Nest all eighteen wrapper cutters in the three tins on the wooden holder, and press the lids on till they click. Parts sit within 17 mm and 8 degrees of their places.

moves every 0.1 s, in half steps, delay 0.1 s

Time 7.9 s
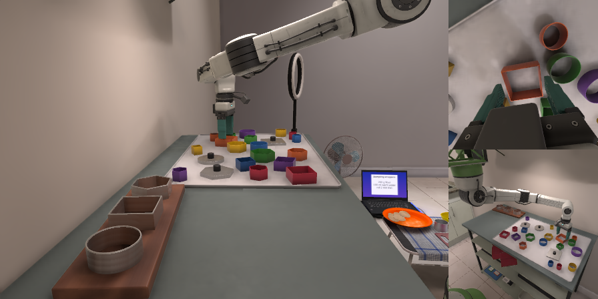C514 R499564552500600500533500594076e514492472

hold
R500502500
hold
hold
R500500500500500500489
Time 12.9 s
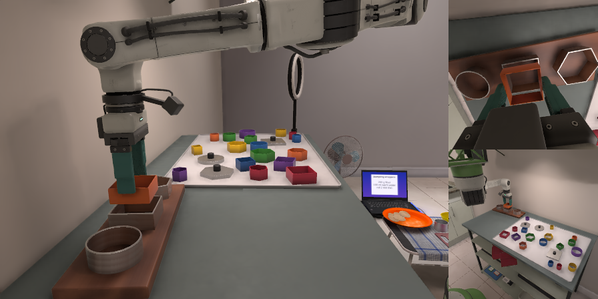C514 R456549386500600500501500600068e538480382

R503522500
R503526500
R501522502
R500522500
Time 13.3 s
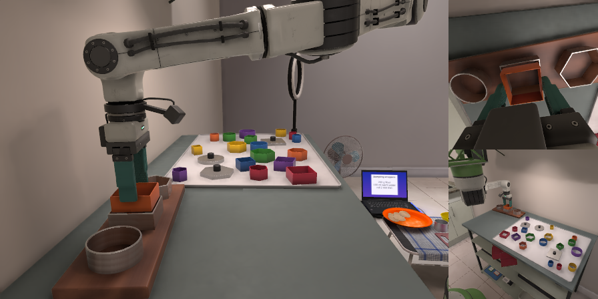C514 R457554386500600500501500600068e538483383

R500522500
R500518500
R501512502
R500506500
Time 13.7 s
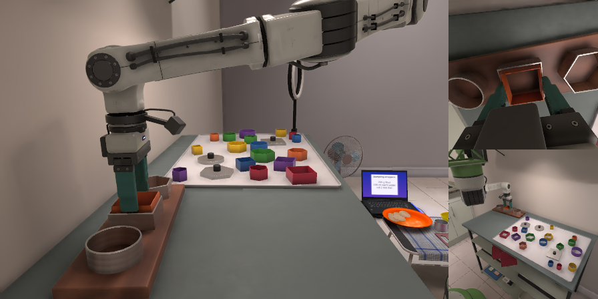C514 R457558386500600500501500600068e538485384

R500502500
hold
hold
R500498500500498500508
hold
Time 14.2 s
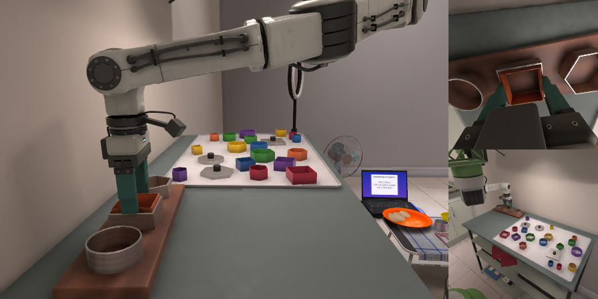C514 R457558386500600500501500600068e538485384

hold
hold
hold
hold
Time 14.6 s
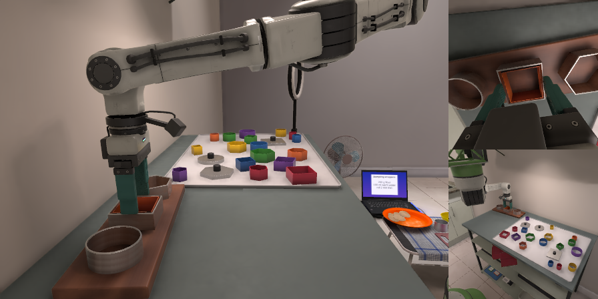C514 R456558386500600500500500600076e538485384

R501496502
R505478503
R512458508e514474480
R535456522
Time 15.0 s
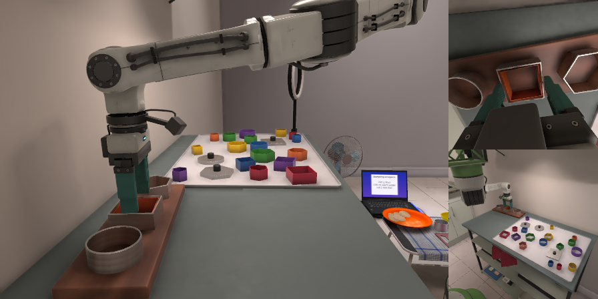C514 R457555387500600500500500600076e539483382

R560468538
R576484550500498500500
R586494558e562502459
R591500561502498499500e557506465
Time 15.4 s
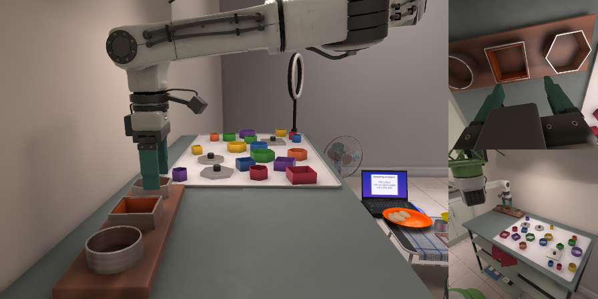C514 R470550395499600500499500600076e551482372

R593502560e556506470
R590502560502498499500
R590500560
R590500560502496499500
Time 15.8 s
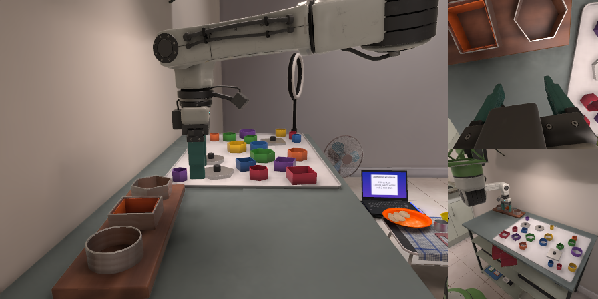C514 R489550408499600500498500600076e562483367

R590502560e536508487
R590502560
R588500561500498497500
R590500560
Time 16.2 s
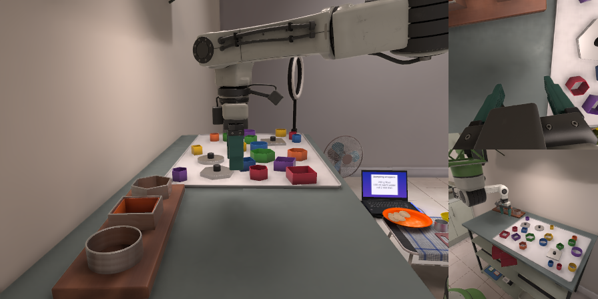C514 R508550420499600500496500600076e569485364

R590500560500498500500
R590500560500498500500e514512498
R588500561502498499500e505514503
R588504558502496499500e502520506
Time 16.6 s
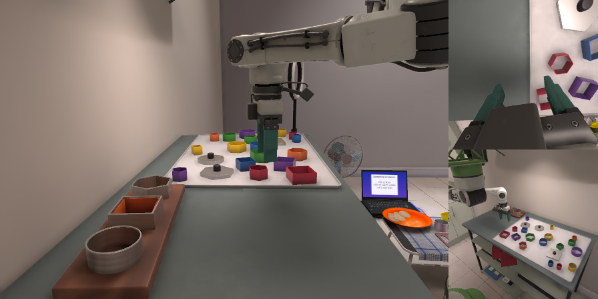C514 R527550433499600500495500600076e573488364

R584510556e498532513
R572526549e495536515
R554538537e498538515
R533542522499498498500
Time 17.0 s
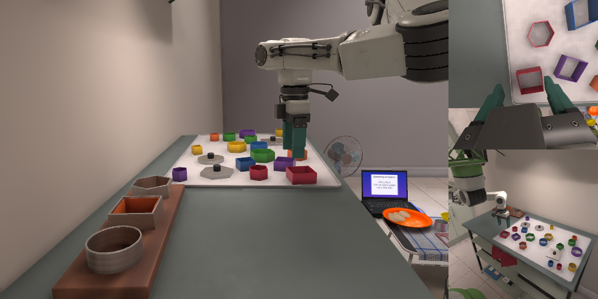C514 R544554444500600500493500600076e573496366

R516536510
R504522502
R500506500
hold
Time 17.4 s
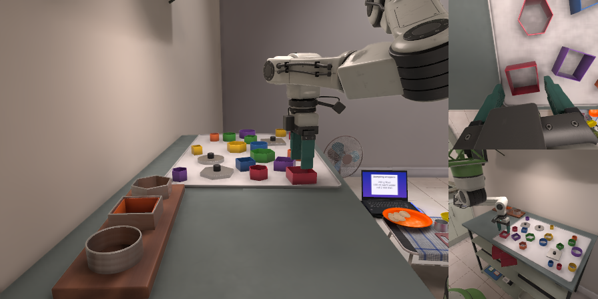C514 R547560446500600500492500600076e573499368

hold
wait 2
R500514500
R500526500
R502526499
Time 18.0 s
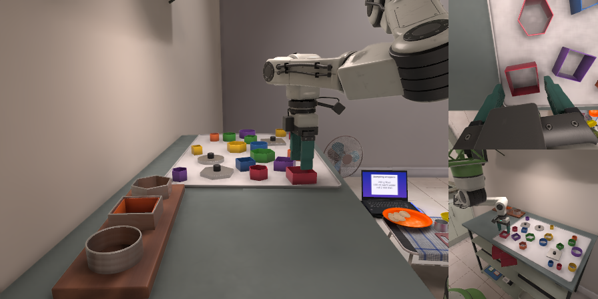C514 R547562446500600500492500600076e574500368

R502518499
R500508500501500502500
hold
hold
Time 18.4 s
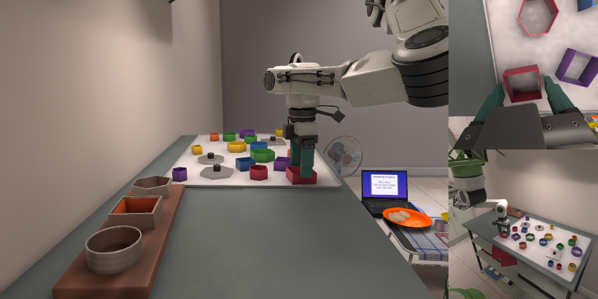C514 R547565446500600500492500600076e575501368

R500500500
R500500500500500500482
hold
hold
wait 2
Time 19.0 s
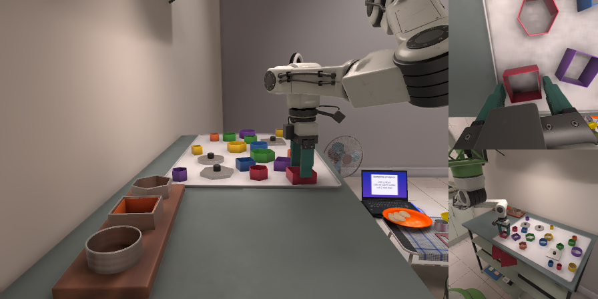C514 R547565446500600500492500600063e575501368

hold
R500496500
R500474500500500500494
R500450500
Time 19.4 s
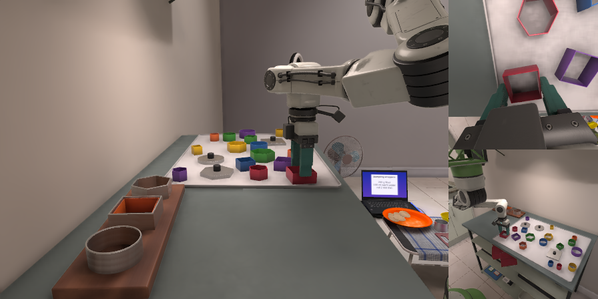C514 R547563446500600500492500600062e575500368

R492430494
R478422484500502500500
R451436469
R426460453500502500500
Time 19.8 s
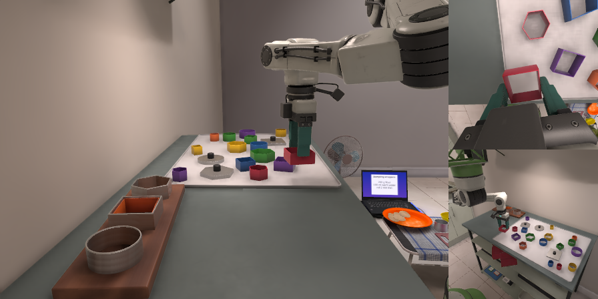C514 R542549442500600500493500600061e572492365

R412480442500502500500
R408492437
R406498439500502500500
R408500437
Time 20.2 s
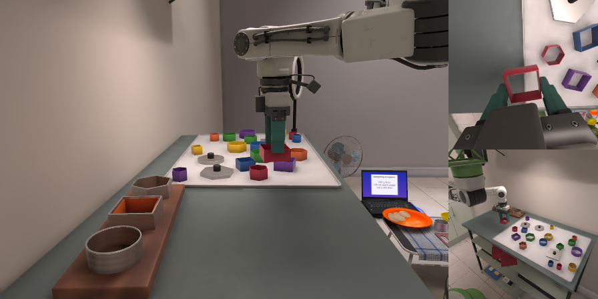C514 R522546430501600501495499600061e572486364

R409500439498502501500e480480502
R409500439498504501500e474480504
R407498440e470486508
R407498440500502503500e467488511
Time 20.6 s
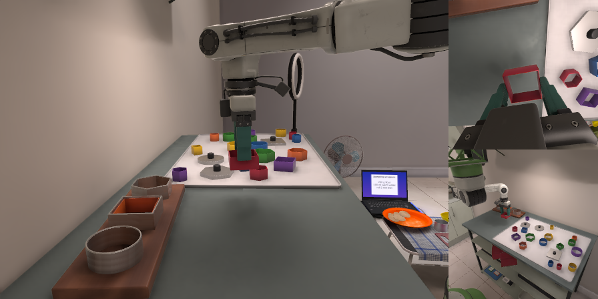C514 R503546417501600500497500600061e566483365

R407500440500502503500
R409500439
R409500439498502501500
R407500440498504501500
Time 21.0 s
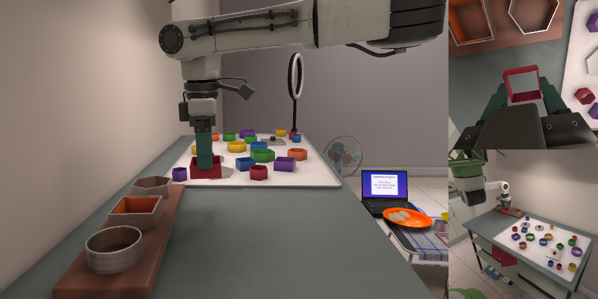C514 R483546403500600501498499600061e558481368

R407500440e438488533
R410502440
R417504445498502501500
R429508453
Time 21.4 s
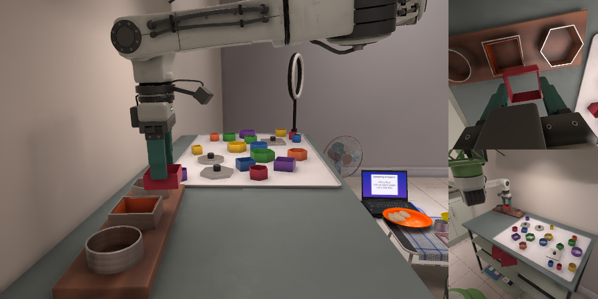C514 R464546391500600501500499600061e545480376

R450516467498502501500
R470520481
R486514493
hold
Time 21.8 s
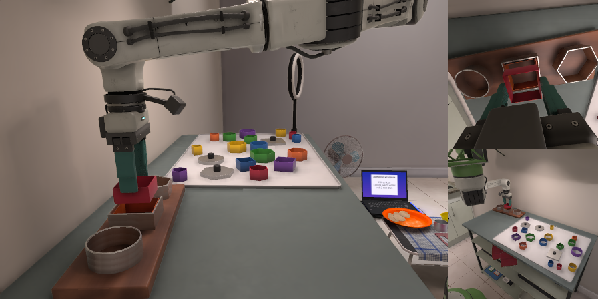C514 R456550386500600500501500600061e538481382

R500500500
hold
R501502502
R501510502
R501518502500498500500
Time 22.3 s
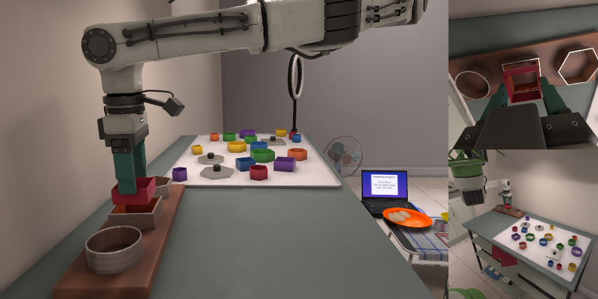C514 R456550386500600500501500600061e538481382

R501522502
R500522500
R500522500
R502522499
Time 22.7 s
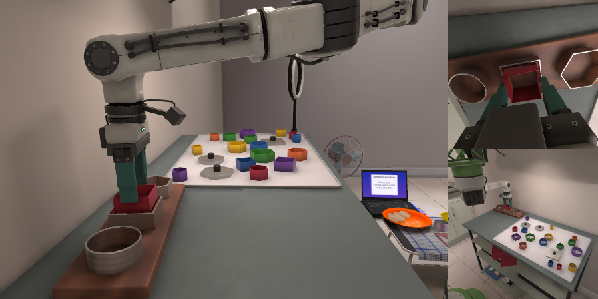C514 R456555386500600500500500600061e538484383

R502518499
R500512500
R498506501
R500502500
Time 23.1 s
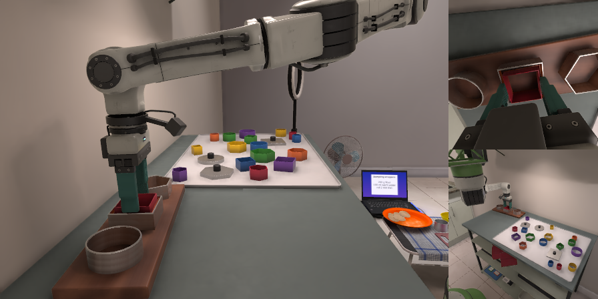C514 R457558386500600500500500600061e538486384

hold
hold
R500500500500500500510
R500500500500500500506
hold
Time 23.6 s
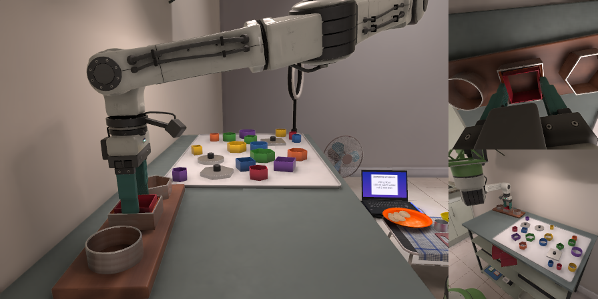C514 R457559386500600500500500600064e538486384

hold
R503486503
R507464505e508476485
R520454520
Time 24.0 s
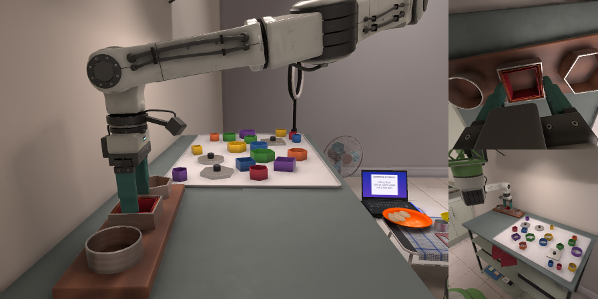C514 R457555387500600500500500600071e539484382

R540462539500504500500
R560476559500506500500
R571488568502508499500e545500466
R575498576502510499500e542502471
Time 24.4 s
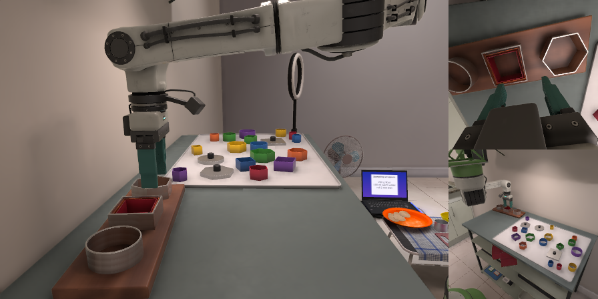C514 R468550398499600500504500600067e547482375

R576500577502510499500e535502477
R576500577502510499500
R576500577502510499500
R576502577502508499500
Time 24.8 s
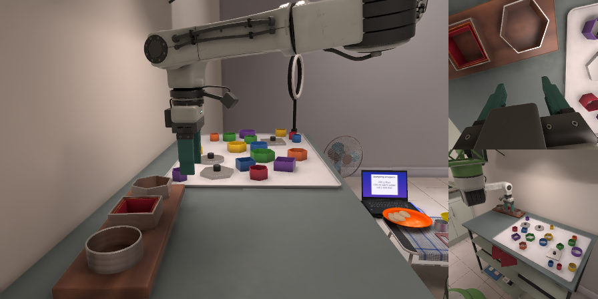C514 R484550414499600500511500599067e554483371

R577500576502508499500
R577500576499510498500e507502496
R576500577499510498500
R575500576502510499500
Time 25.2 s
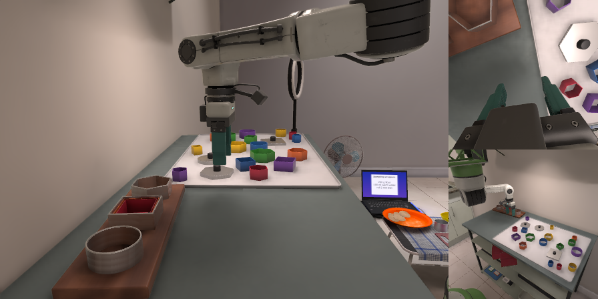C514 R500550430499600499518501598067e557484370

R575500576502510499500
R575500576502510499500e485510510
R575500576502510499500
R575500576500510500500
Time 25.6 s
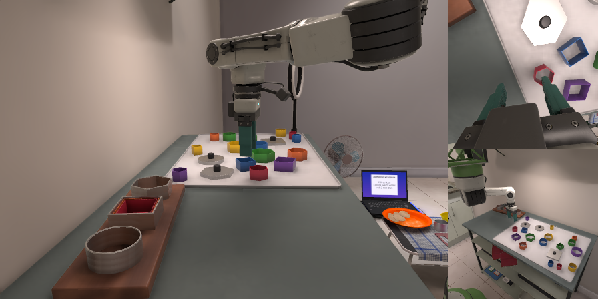C514 R516550446500600500525500597067e554487372

R575500576500508500500
R575502576500508500500
R576506574500510497500
R568518568500510497500
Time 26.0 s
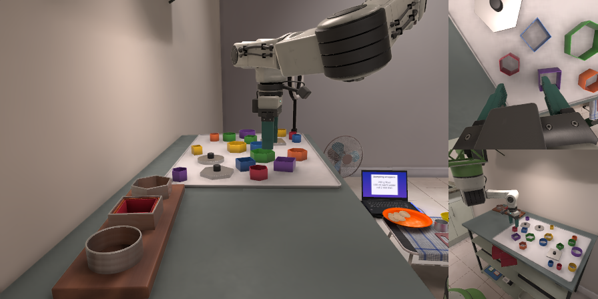C514 R532551462500600500531500595067e545493380

R555532553500508500500
R537540536500506500500e482530531
R520540520500504500500e493520517
R507528508
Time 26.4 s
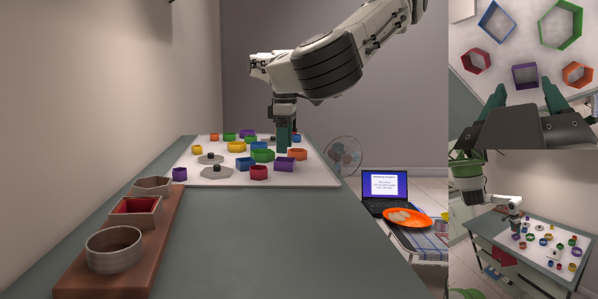C514 R541559470500600500536500593067e541500388

R501514502502502499500
R500502500
hold
hold
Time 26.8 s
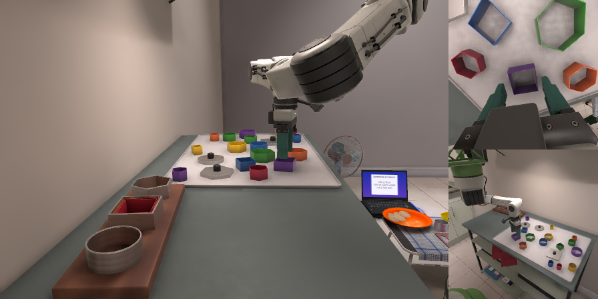C514 R541560471500600500536500593067e541501388

hold
R500512500
R501524502
R501526502
R500518500
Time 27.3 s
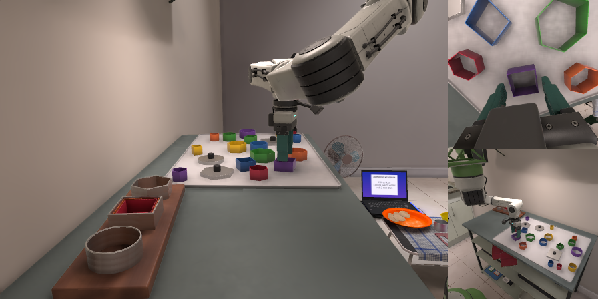C514 R541564471500600500536499593067e542502388

hold
R500502500
hold
hold
R500498500500500500482
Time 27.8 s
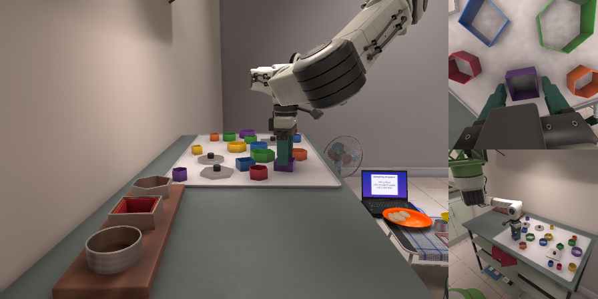C514 R541565471500600500536500593067e543503388

hold
R500500500
hold
hold
hold
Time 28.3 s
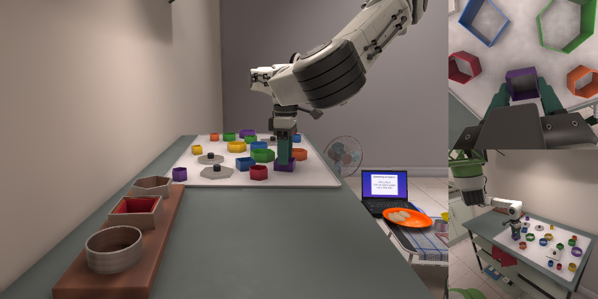C514 R541565471500600500536500593054e543503388

R500494500
R500474500500500500494
R499450498498498501500
R493430492
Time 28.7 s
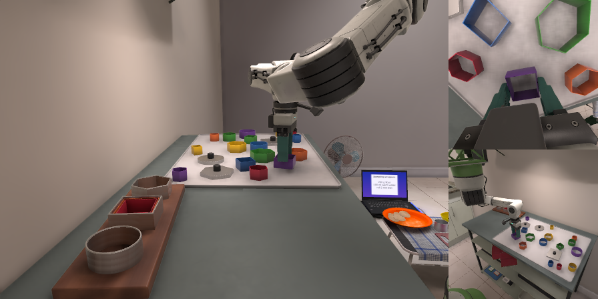C514 R541560471500600500536500593054e541501388

R481422482500496500500
R459438459502492499500
R439460437500490500500
R427480426500490500500e546454443
